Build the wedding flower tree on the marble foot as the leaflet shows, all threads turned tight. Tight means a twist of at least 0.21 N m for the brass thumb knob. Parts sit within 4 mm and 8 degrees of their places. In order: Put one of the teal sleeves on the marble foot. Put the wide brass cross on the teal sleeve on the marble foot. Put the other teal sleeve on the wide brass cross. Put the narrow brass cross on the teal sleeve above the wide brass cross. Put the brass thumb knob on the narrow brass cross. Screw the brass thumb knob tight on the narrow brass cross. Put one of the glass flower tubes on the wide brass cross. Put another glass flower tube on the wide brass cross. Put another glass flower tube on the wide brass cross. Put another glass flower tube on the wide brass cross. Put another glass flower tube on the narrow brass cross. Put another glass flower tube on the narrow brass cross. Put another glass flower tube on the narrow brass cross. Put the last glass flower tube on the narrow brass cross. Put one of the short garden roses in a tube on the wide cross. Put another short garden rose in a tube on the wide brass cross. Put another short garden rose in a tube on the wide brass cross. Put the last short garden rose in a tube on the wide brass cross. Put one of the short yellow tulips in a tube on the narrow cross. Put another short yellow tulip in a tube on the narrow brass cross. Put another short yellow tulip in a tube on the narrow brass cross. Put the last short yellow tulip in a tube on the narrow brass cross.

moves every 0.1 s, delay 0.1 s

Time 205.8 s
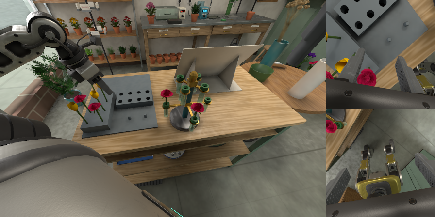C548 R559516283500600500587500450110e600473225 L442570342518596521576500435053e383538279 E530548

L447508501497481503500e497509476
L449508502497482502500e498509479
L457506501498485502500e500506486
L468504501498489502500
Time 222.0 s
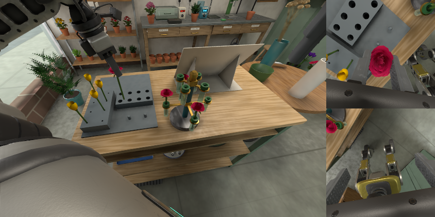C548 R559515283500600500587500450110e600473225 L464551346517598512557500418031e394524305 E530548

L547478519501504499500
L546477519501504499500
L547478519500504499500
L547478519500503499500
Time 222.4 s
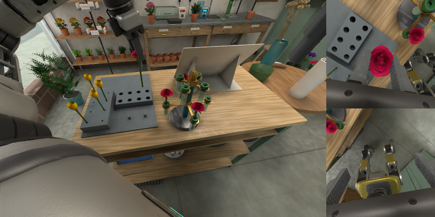C548 R559515283500600500587500450110e600473225 L487540355519598512552500415031e414513324 E530548

L547477517501503499500
L547476514501504499500
L548477510501504499500e547479512
L549477505501504499500
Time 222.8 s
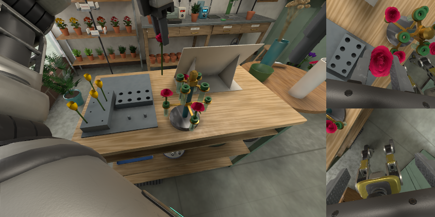C548 R559515283500600500587500450110e600473225 L507531361520597511548500412031e434505331 E530548

L550477501501504499500
L550478495501503499500
L549478490501503499500
L548478486501503499500
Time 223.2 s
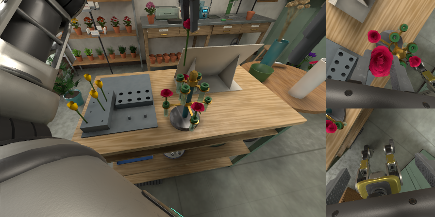C548 R559516283500600500587500450110e600473225 L526522360521597510544500410031e450500332 E530548

L547481483501503500500
L546493480501503500500
L542508480500503499500
L530529486500502499500
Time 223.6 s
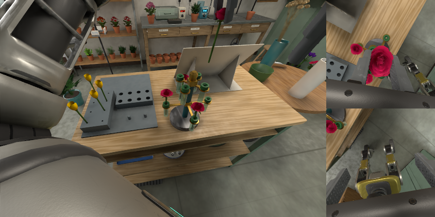C548 R559516283500600500587500450110e600473225 L546517352522597510540501408031e469494328 E530548

L517545493
L508553497
L503554499
L501549499500501500500
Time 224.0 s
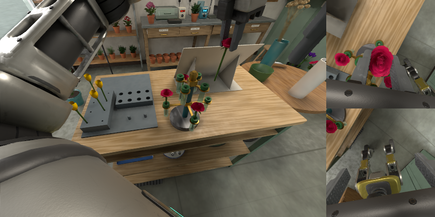C548 R559515283500600500587500450110e600473225 L553539349522597510539501408031e472504332 E530548

L500542500e492516506
L500530500
L499518500
L499508500
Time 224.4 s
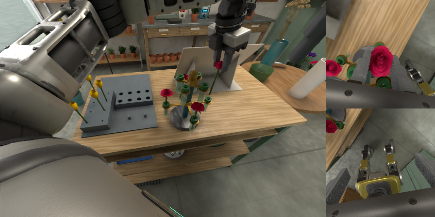C548 R559515283500600500587500450110e600473225 L553552349522597510538501407031e470509334 E530548

hold
hold
L501505499
L501510498500501500500
L500514498
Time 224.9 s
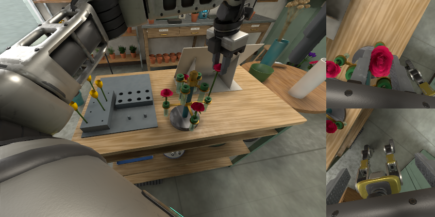C548 R559515283500600500587500450110e600473225 L553554349523597510538501407031e470510334 E530548

L500517499
L500523499
L500529499
L500531500
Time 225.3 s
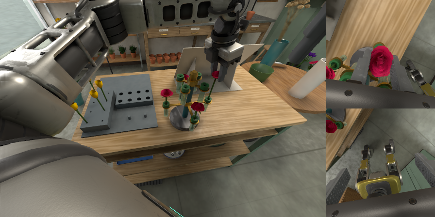C548 R559515283500600500587500450110e600473225 L553563348522597510537501407031e469515335 E530548

L500528500
L500520500
L500513499
L500505500
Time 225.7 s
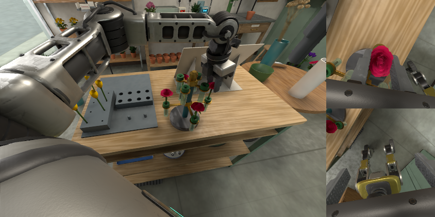C548 R559515283500600500587500450110e600473225 L553573348522597510537501407031e469519336 E530548

hold
L500500500
hold
L500500500500500500522
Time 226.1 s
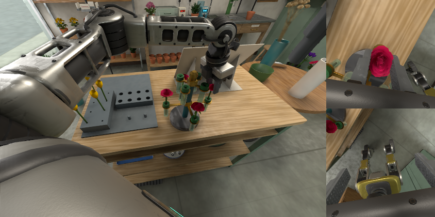C548 R559515283500600500587500450110e600473225 L553574348523597510537501407031e469520336 E530548

hold
hold
hold
L500498500
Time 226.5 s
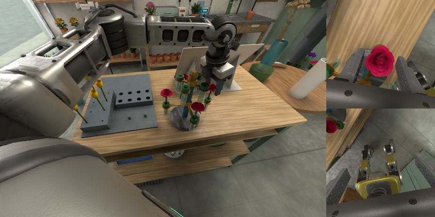C548 R559515283500600500587500450110e600473225 L553574348523597510537501407053e469520336 E530548

L498489499
L495477498
L492463497
L490455498500499500500
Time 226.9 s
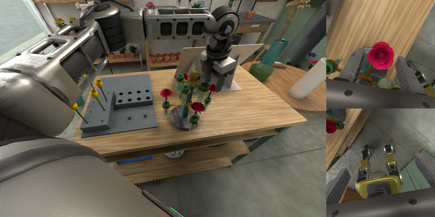C548 R559515283500600500587500450110e600473225 L551565347523597510537501407053e467516336 E530548

L483458507500497500500
L474470519500494500500
L465486529499490500500
L459499534499488501500
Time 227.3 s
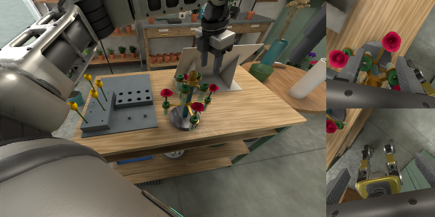C548 R559515283500600500587500450110e600473225 L543552352522597511543501410053e462510335 E530548

L456506534500488501500
L454509530500488501500
L451510523500487500500e460504496
L448510517500486500500
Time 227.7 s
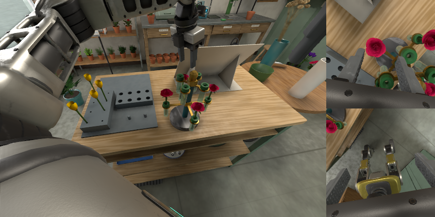C548 R559515283500600500587500450110e600473225 L524554366519597514559500419053e448512336 E530548

L446509511500486501500
L445509506499486501497
L445510502499486501496
L445510499500486501500
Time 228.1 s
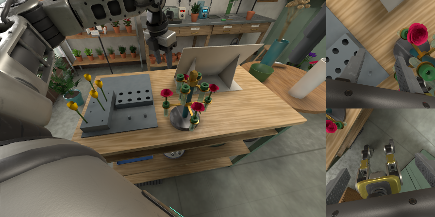C548 R559515283500600500587500450110e600473225 L498559370515597518576500435049e425516330 E530548

L445510497500486500497
L445509495499486500500
L445509494499486501497
L445510493499486501500
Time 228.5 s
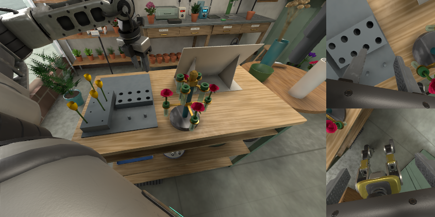C548 R559515283500600500587500450110e600473225 L474563368511597520588500452043e407521320 E530548

L445510493500487501500
L445509493500487500500
L445509493499486500500
L446510493499486500500
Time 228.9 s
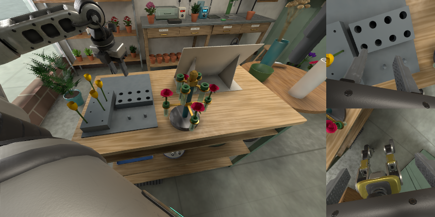C548 R559515283500600500587500450110e600473225 L451567365507597521596500471043e394525306 E530548

L447510493499487501500
L450509494499488501500
L461507495499490500500e490508477
L473504496500493500500e493508483
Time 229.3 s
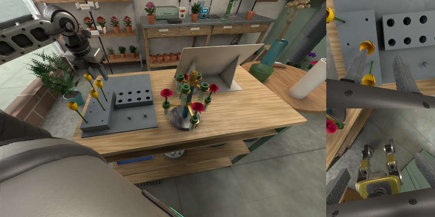C548 R559515283500600500586500450110e600473225 L430571363503598521599500488043e387529293 E530548

L486502498
hold
hold
hold
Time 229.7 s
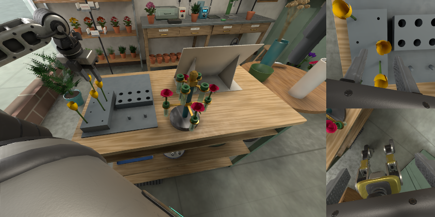C548 R559516283500600500587500450110e600473225 L426572362502598521600500491043e386530291 E530548

L502509504
L504518508
L504524509
L503525507499500500497
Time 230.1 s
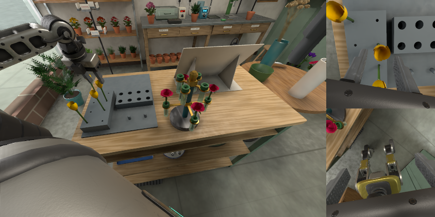C548 R559516283500600500587500450110e600473225 L428578365502598521600500491043e387529293 E530548

L501519504500500500496
L500511502
L500504501500500500497
hold
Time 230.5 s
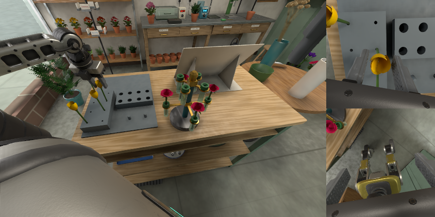C548 R559515283500600500587500450110e600473225 L428584366502598521600500491036e387529294 E530548

L500500500
L500500500500500500497
hold
L500500500500500500497
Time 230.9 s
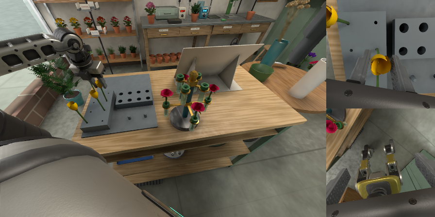C548 R559516283500600500587500450110e600473225 L428584366502598520600500491033e387529294 E530548

hold
L500500500500500500497
hold
hold
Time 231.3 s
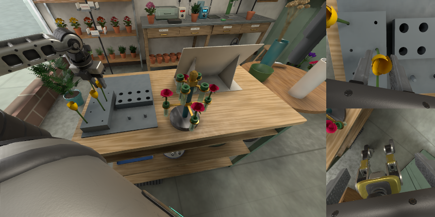C548 R559516283500600500587500450110e600473225 L428584366502598520600500491027e387529294 E530548

L500500500500500500497
hold
L500500500500500500496
L500500500500500500509
L500500500500500500497
hold
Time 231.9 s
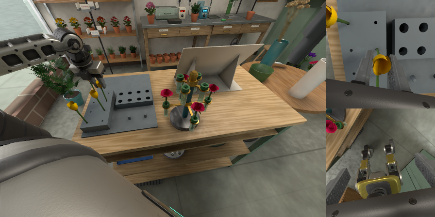C548 R559516283500600500587500450110e600473225 L428584366502598520600500491025e387529294 E530548

L500500500500500500496
L500500500500500500509
L500500500500500500497
L500500500500500500496
L500500500500500500509
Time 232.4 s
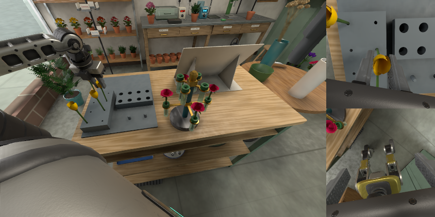C548 R559516283500600500587500450110e600473225 L428584366502598520600500491023e387529294 E530548

hold
L500500500500500500497
L500500500500500500509
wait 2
L500489500
L500478500
L501471500
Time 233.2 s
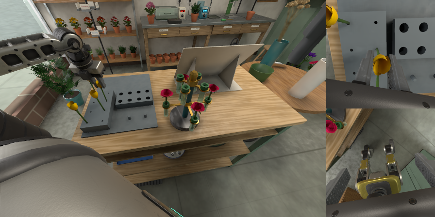C548 R559516283500600500587500450110e600473225 L428582366502598520600500491023e387529294 E530548

L503469499500501500500
L513466498500505500500
L526464496500509500500
L538465494500512500500
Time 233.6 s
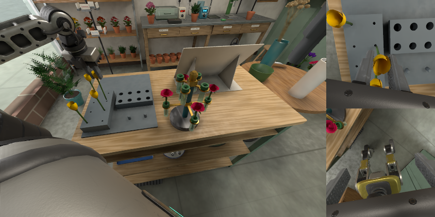C548 R559515283500600500587500450110e600473225 L432567365503598521599500486024e389527298 E530548

L544468493500515500500
L548471493500516500500
L550473493500517500500
L551474492500517500500
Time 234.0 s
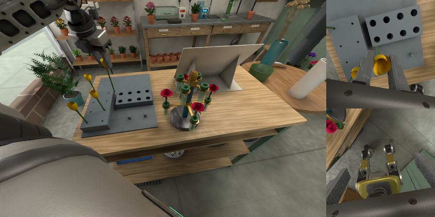C548 R559516283500600500587500450110e600473225 L451553362507598520594500465024e396523309 E530548

L550475492500517500500e525482526
L550476492501517499500e527479524
L550475492501517499500
L551476492500517500500
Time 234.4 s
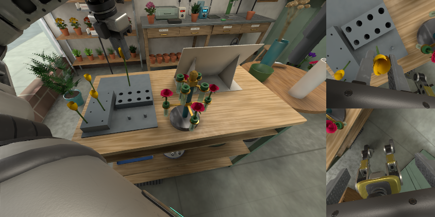C548 R559516283500600500587500450110e600473225 L472543359512598518582501443024e408515320 E530548

L551475492500517500500
L551475492500517499500
L550475491500518499500
L550476491500518499500
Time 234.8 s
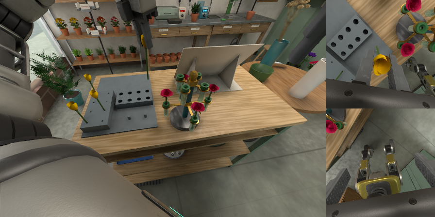C548 R559515283500600500587500450110e600473225 L494532355516598514565501424024e425507328 E530548

L550477492501517499500e542480509
L547482493501515499500
L541488493500514499500
L527497495500510499500
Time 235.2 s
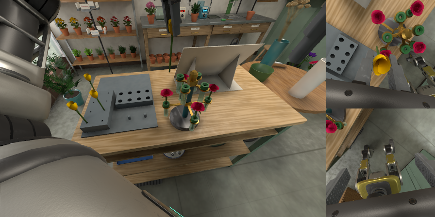C548 R559515283500600500587500450110e600473225 L514523352520597510544501410024e442500331 E530548

L514504498500505500500
L504505500
L501503500
hold
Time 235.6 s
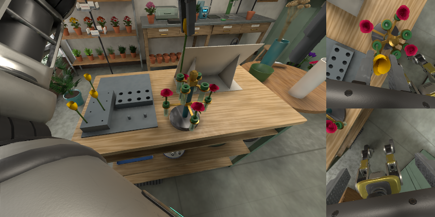C548 R559515283500600500587500450110e600473225 L520524351521597509538500407024e445500332 E530548

hold
L499505500
L499511499
L499515500
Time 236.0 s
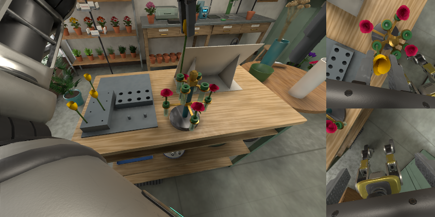C548 R559515283500600500587500450110e600473225 L520525350521597509538500407024e444502332 E530548

L500517501500500499500
L500523501
L499529501
L499530501
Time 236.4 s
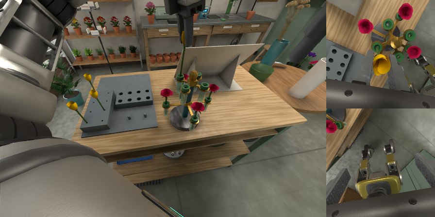C548 R559515283500600500587500450110e600473225 L520534351521597509538500407024e441506333 E530548

L500527500
L500520500
L500513500
L500506500
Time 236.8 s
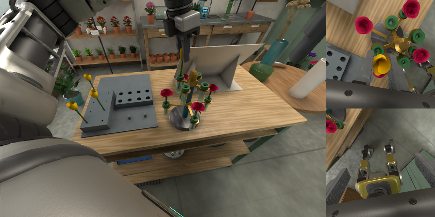C548 R559515283500600500587500450110e600473225 L520544351521597509538500407024e439510334 E530548

hold
hold
hold
L500499500500500500520
hold
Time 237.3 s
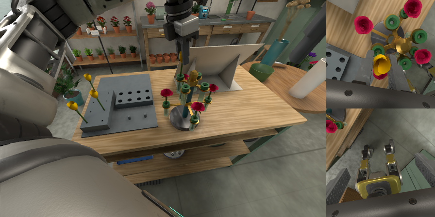C548 R559515283500600500587500450110e600473225 L520545351521597509538500407024e439511334 E530548

hold
hold
L499494500
L496484499
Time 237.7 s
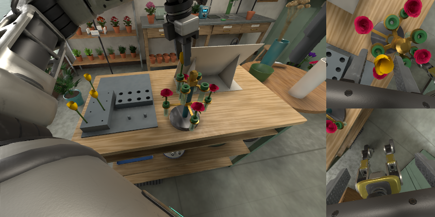C548 R559515283500600500587500450110e600473225 L520545351521597509538500407044e439510334 E530548

L488475499500499500500
L475472501500495500500e484488493
L463481505500491500500e471494490
L453500508500488501500
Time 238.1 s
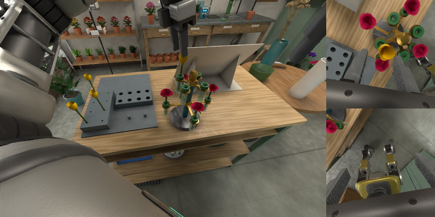C548 R558515283500600500587500450110e600473225 L512535351521597510542500409044e432507331 E530548

L449514511500486501500
L448519513500485501500
L448520513500485500500
L448520512499485500500
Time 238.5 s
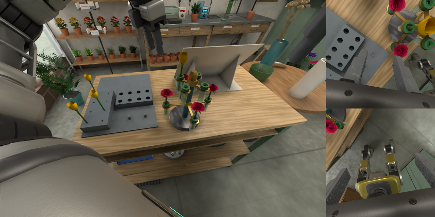C548 R559515283500600500587500450110e600473225 L491540356518597514560501420044e415514325 E530548

L449519512499485501500
L449519512500485501500
L449519512500485501500
L448519512500485500500
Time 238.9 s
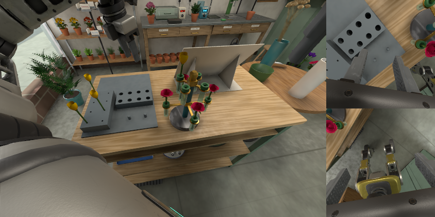C548 R559515283500600500587500450110e600473225 L472547360515597517574500433044e405519317 E530548

L448519513500485500500
L448519513500485501500
L449519512500485501500
L449519512500485500500
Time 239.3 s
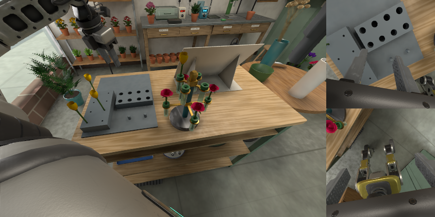C548 R559515283500600500587500450110e600473225 L447557366510598520589500454044e393525304 E530548

L448519512500485500500
L448519512500485500500
L450519511500486500500
Re500500500 L451518511500486501500e495506490
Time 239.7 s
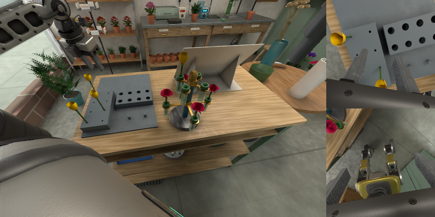C548 R559515283500600500587500450110e600473225 L425565372506598521597500475044e389527297 E530548

L458516509499488501500
L469511508500491500500
L481507504500494500500
L492503501
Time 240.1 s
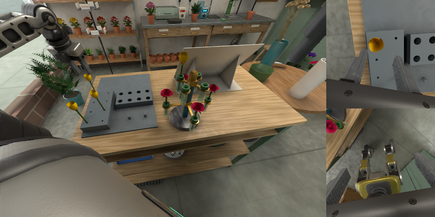C548 R559515283500600500587500450110e600473225 L408571375502598521600500490044e388528295 E530548

hold
L500500500
hold
L501505502
L503514506
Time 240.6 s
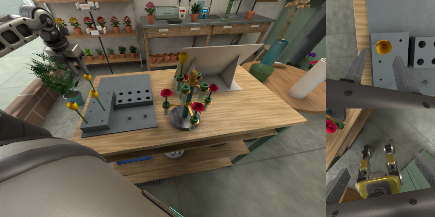C548 R559515283500600500587500450110e600473225 L407572375502598521600500491044e388528295 E530548

L504521508
L504525508500501500500
L502522506500501500497
L501515504
